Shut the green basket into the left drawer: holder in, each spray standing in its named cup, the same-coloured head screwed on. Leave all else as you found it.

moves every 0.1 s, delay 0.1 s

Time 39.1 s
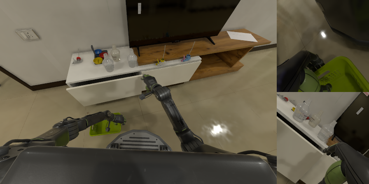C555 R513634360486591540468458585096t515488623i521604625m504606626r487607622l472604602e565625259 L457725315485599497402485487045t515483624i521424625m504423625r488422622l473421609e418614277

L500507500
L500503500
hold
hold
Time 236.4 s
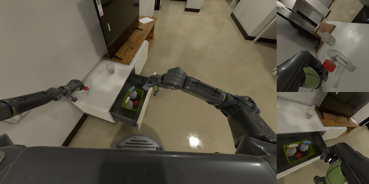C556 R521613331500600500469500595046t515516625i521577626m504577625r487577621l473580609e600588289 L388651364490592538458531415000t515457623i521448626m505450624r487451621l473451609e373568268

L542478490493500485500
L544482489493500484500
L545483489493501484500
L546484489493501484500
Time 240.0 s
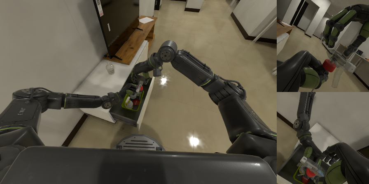C556 R502603339500600500404500529046t515516625i521577626m504577625r487578621l473580609e588581301 L503625338597524495489523403000t515457623i521449626m505450624r488451622l473451609e396581294

R501509499
R501505500
R500502500
R500500499
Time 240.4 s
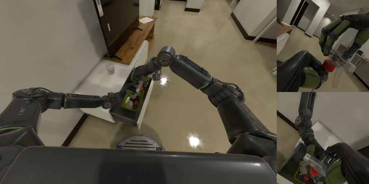C556 R502608339500600500404500529046t515516625i521577626m504577625r487578621l473580609e588583299 L503625338597524495489523403000t515457623i521449626m505450624r488451622l473451609e396581294

hold
hold
Rt500508500i500494500m500495500r500495500l500495500
hold
Rt500507500i500494500m500495500r500495500l500495500
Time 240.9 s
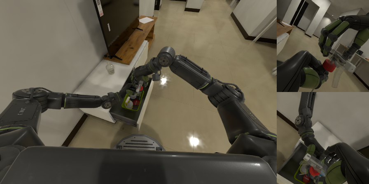C556 R502608339500600500404500529040t515520625i521574626m504575625r487575621l473577609e588583299 L503625338597524495489523403000t515457623i521449626m505450624r488451622l473451609e396581294

Rt500506500i500493500m500495500r500495500l500495500
Rt500505500i500493500m500495500r500495500l500495500
Rt500505500i500493500m500495500r500495500l500495500
Rt500505500i500493500m500495500r500495500l500495500
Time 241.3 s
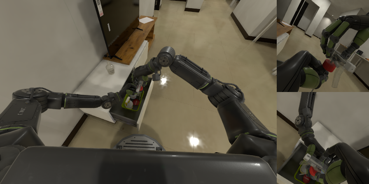C556 R502608339500600500404500529027t515527625i521567626m504569625r487570621l473572609e588583299 L503625338597524495489523403000t515457623i521449626m505450624r488451622l473451609e396581294

Rt500505500i500493500m500495500r500495500l500495500
Rt500506500i500493500m500494500r500495500l500495500
Rt500500499i499498499m500494500r500495500l500495500
Rm500494500r500495500l500495500
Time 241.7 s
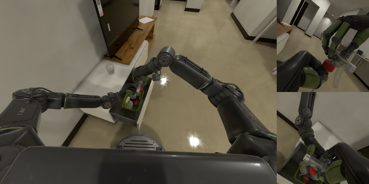C556 R502608339500600500404500529017t515530626i522561627m504562626r487563622l473565609e588583299 L503626338597524495489523403000t515457623i521449626m505450624r488451622l473451609e396581294

Rt500508498i499493498m500499499r500491500l500491500
Rt501518496i500489498m501499499
Rt502526492i500486496m501498498r501497499
Rt502527491i499485495m501495498r501496498
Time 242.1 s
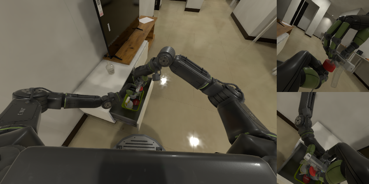C556 R502608339500600500404500529016t516529625i521560626m504560625r487557623l473557609e588583299 L503626338597524495489523403000t515457623i521449626m505450624r488451622l473451609e396581294

Rt501526491i499484494r501495498
Rr500496498
Rm500496498
Rr501496498
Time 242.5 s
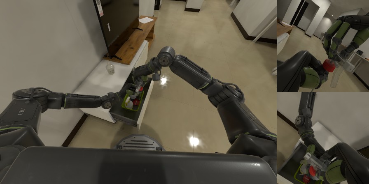C556 R502608339500600500404500529014t516530625i522560627m505559625r487558622l473555609e588583299 L503626338597524495489523403000t515457623i521449626m505450624r488451622l473451609e396581294

hold
hold
Lt501491497i499506498m500502499r500501500
Lt500499500i500501500m500501500r500501500
Lt500502500i500498500m500498500r500498500l500498500
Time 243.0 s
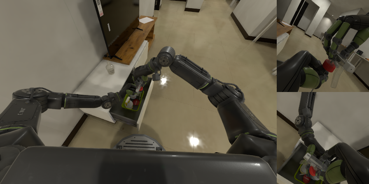C556 R502608339500600500404500529014t516530625i522559627m505560625r488558622l473555609e588583299 L503626338597524495489523403000t515458624i521448626m505450624r488451622l473451609e396581294

Lt500504500i500496500m500496500r500497499l500495500
Lt500511500i500489499m500492499r500482501l499489500
Lt500523500i500482500m500481500r500474501l499474500
Lt500532501i500470500m500470502r500466500l499472502
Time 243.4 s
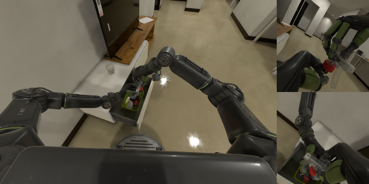C556 R502608339500600500404500529014t516530625i522559627m505559625r488558622l473555609e588583299 L503625338597524495489523403007t515465624i521441625m505444624r487441622l472444609e396581294

Lt500538501i500466501m500466503r501471500l500462496
Lt500532499i500466499m500466501r500468499l499472494
Lm500476500l501481493
Lt500508498i500489498m500485499r500488498l501491495
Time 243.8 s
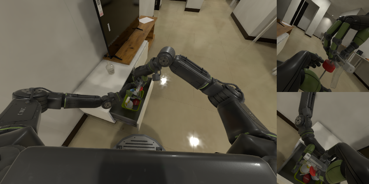C556 R502608339500600500404500529014t516530625i522559627m505559625r488558622l473555609e588583299 L503625338597524495489523403090t515507625i521400626m505403627r488400623l471402606e396581294

Lt500503499r500497499
Li500499500
hold
hold
hold
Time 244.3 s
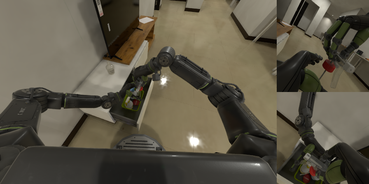C556 R502608339500600500404500529014t516530625i522559627m504560625r488558622l473555609e588583299 L503625338597524495489523403096t515512623i521394624m504393626r488393622l472396602e396581294

Rt500525491m500497499
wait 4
L499498499
L495497500
L490496500e494492499
L483496500500499500500e491490497
L476495500
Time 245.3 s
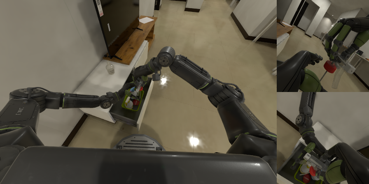C556 R502608339500600500404500529014t516530625i522559627m504560625r488558622l473555609e588583299 L500624338597524495489523403096t515512623i521394624m504393626r488393622l472396602e393578293

L471498500499496500500
L467506499497492501500
L464515496495487501500
R500498499500499500500 L463523495494482501500e485507477
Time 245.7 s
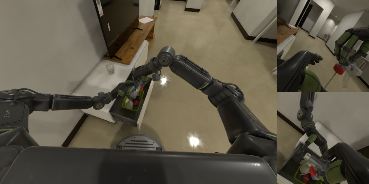C556 R502608339500600500404500529014t516530625i522559627m504560625r488558622l473555609e588583299 L486626339597525503498520402096t515512623i521394624m504393626r488393622l472396602e386577285

R501496499500495500500 L463529494493479501500e489508480
R501492499500490500500 L464530494492478501500
R502487499500484500500 L464530494492478501500
R502482498500477500500 L464530494492479502500
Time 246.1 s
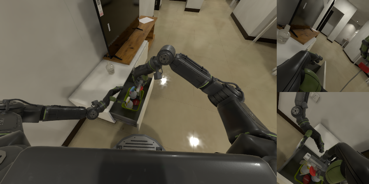C556 R502606339500600500402500518014t516530625i522559627m504560625r488558622l473555609e587581301 L470639337591528530529509405096t515512623i521394624m504393626r488393622l472396602e382581276

R502479497500472500500 L469526495493481502500
R502478497500470500500 L476520496494485501500
R503478497500471500500 L485513498496490501500
R503480498500474500500 L493506499498495500500
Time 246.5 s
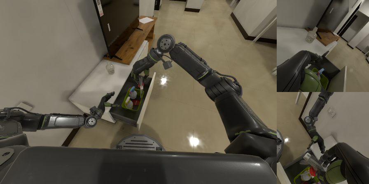C556 R503599338500600500402500482014t516530625i522559627m504560625r488558622l473555609e582577305 L457649336581533548550501414096t515512623i521394624m504393626r488393622l472396602e381584273

R502484498500479500500 L498501499500498500500
R502490498500486500500
R502494499500492500500
R501497499
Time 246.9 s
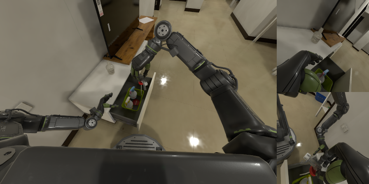C556 R503592337500600500412500452014t516530625i522559627m504560625r488558622l473555609e576572309 L455651336579534551555500416096t515512623i521394624m504393626r488393622l472396602e382585272

hold
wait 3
L501499500
hold
hold
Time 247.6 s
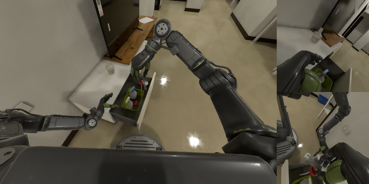C556 R503592337500600500413500450014t516530625i522559627m504560625r488558622l473555609e575571309 L455651336579534551554500416096t515512623i521394624m504393626r488393622l472396602e382585272

hold
B501497501
B502490503
B504479505
B506467508
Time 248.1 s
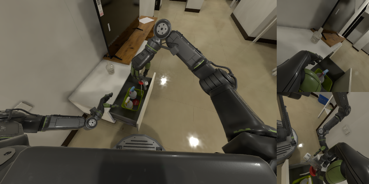C555 R504592337501600500414500450014t516530625i522559627m504560625r488558622l473555609e577571309 L456651336579534551555500416096t515512623i521394624m504393626r488393622l472396602e383585273

R504499500t499525491r500495497 B508457511
B510449513
L501499500 B511443514
B512439515
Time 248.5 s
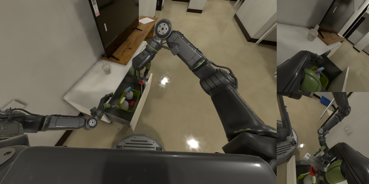C555 R511591337500600500414500450014t515530625i522559627m504560625r487558621l473555609e587570310 L463650335579534552555500416096t515512623i521394624m504393626r488393622l472396602e393584271

Rr501496498 B513437516
B513436516
B512438515
B511442514
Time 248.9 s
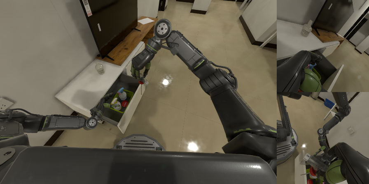C556 R509590339500600499414500449014t515530625i522559627m504560625r488559621l473555609e584570313 L461649338578534552555500417096t515512623i521394624m504393626r488393622l472396602e391583273

B510448513
B509456512
B507465509
B505476506
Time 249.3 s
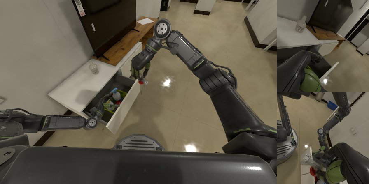C555 R506590338500600500414500450014t515530625i522559627m504560625r488559621l473555609e578570310 L458650337578534552555500416096t515512623i521394624m504393626r488393622l472396602e385584272

B503486503
B502495502
B504497503
B510494505
